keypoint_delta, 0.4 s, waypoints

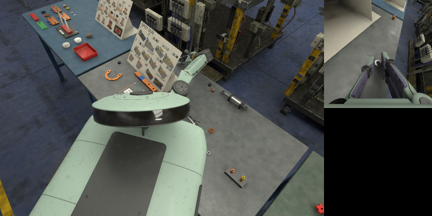R 132 981 1197, -59 61 52, 45 -29 85, 17. Base. Camera 1005, 0 79 62, 100 0 0

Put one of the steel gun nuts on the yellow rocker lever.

R540485343536505536544509519 B500500500
